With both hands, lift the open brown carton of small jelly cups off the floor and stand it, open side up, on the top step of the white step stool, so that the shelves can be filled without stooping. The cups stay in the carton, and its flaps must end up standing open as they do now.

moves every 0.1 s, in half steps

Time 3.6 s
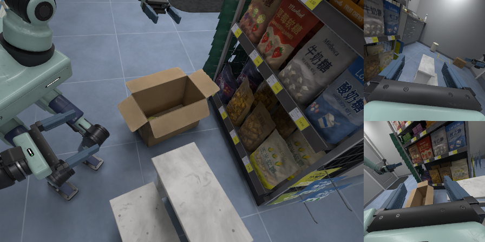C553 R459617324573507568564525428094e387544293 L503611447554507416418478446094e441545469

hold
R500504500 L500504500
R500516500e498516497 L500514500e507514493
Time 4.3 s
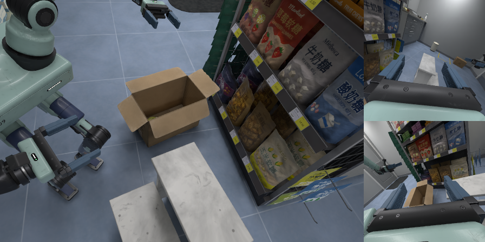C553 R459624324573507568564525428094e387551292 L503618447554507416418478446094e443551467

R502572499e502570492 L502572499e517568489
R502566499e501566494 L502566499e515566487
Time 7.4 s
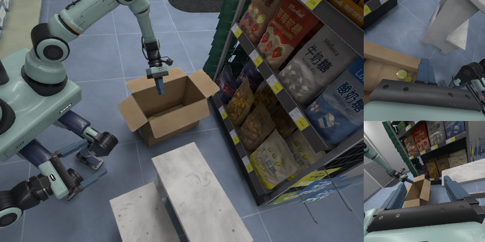C553 R459651324573507568564525428094e387578290 L502702435525574438424476440000e464590453

L464600498539506529500
L463600499539506529500
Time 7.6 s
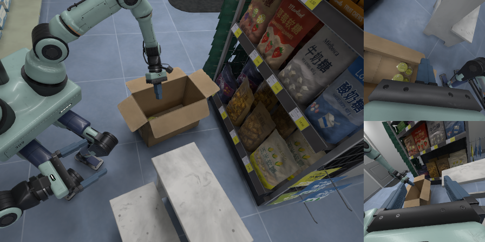C553 R459651324573507568564525428094e387578290 L500708435520580444424476439000e467592450

L464596500534506525500
L467590501532506522500
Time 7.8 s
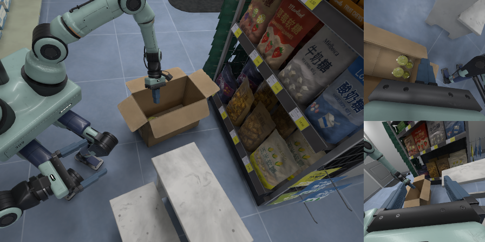C553 R459651324573507568564525428094e387578290 L497718435511588454425476438000e469596448

L472578502527504518500
L477564501520504515500
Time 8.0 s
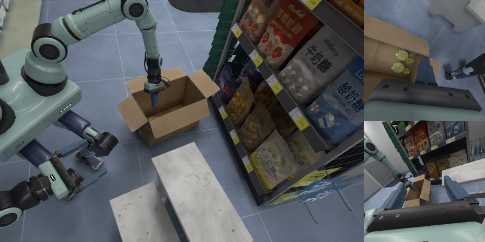C553 R459651324573507568564525428094e387578290 L494724435505592460426477437000e472599445

L484542501
hold
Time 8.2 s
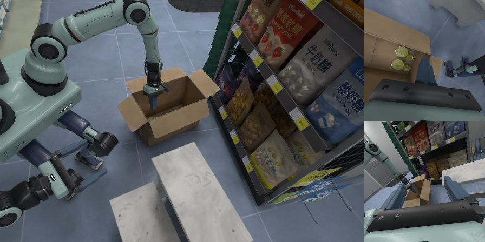C553 R459651324573507568564525428094e387578290 L493729435501593464426477437000e474602443

L497508499503500501500
hold
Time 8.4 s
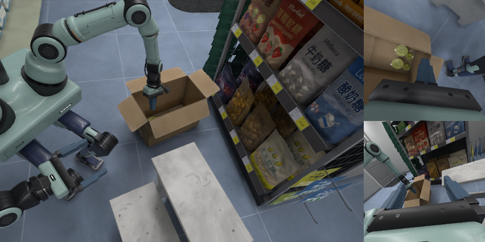C553 R459651324573507568564525428094e387578290 L492730435501594465426477437000e474603443

hold
hold
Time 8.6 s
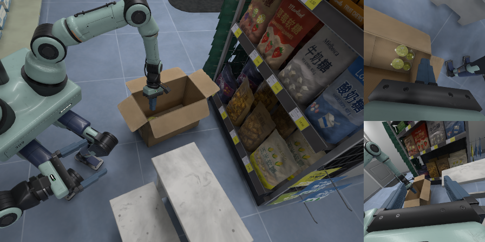C553 R459651324573507568564525428094e387578290 L492730435501594465426477436000e474603443

L501520502
L499542503
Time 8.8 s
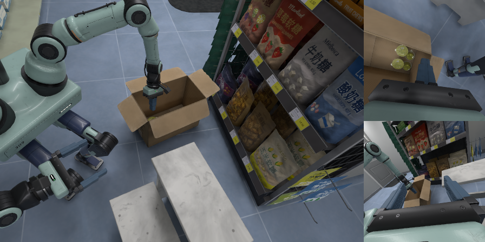C553 R459651324573507568564525428094e387578290 L492730435501594465426478436000e474603443

L499572506
L498590504
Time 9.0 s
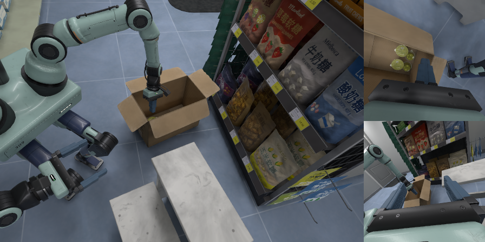C553 R459651324573507568564525428094e387578290 L492736436501594465426477437000e476607444

L499598503500498500500
R501502502 L498598501
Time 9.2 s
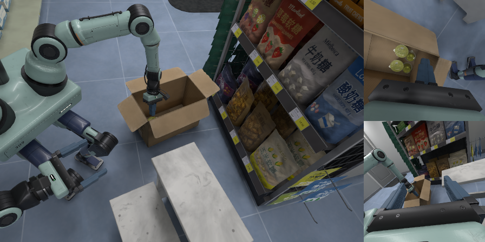C553 R459651324573507568564525428094e387578290 L492742436501594465426477436000e477614446

R507512507499498506500 L491582494501500502500
R514526517501496512500 L479564487501504504500
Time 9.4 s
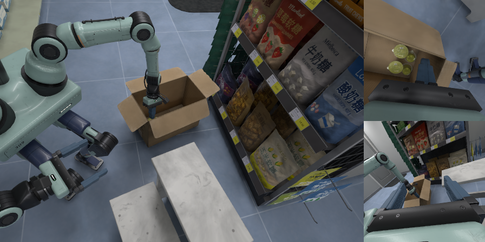C553 R459652325573508568564525428094e387578290 L492751436501594465427477436000e478621447

R525544529500492522500 L461538475500508507500
R533560541499490527500 L443518469497510509500
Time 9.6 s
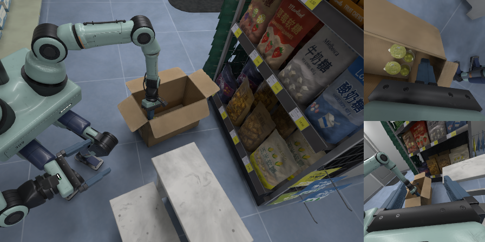C553 R461655327571512569564529429094e389579290 L489754434498594465426475438000e478625446

R542576554498488536500 L423506468497510514500
R547590565497488541500 L406502472497508517500
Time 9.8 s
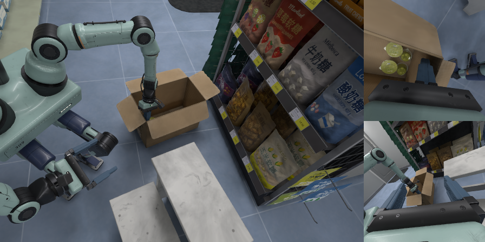C553 R463659330568517571564533431094e392581290 L485754432495593465425473439000e479625446

R551600574494488545500 L388500477497506517500
R550604580491488547500 L379500486497500517500
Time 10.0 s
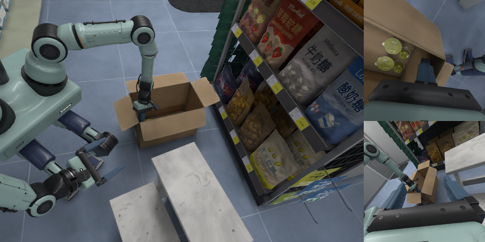C553 R468669337562527574562541433094e398584291 L475754429489593464425469441000e478625446

R547604587488490549500 L380500497498494511500
R545604591485492549500 L391498504498490508500
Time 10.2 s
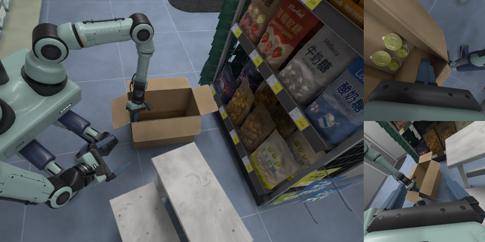C553 R472677344555537575558547434094e404588293 L466754429487592463427466440000e477625451

R544602593479496548500 L419492509499488503500
R541600593477498545500 L449482510500490500500
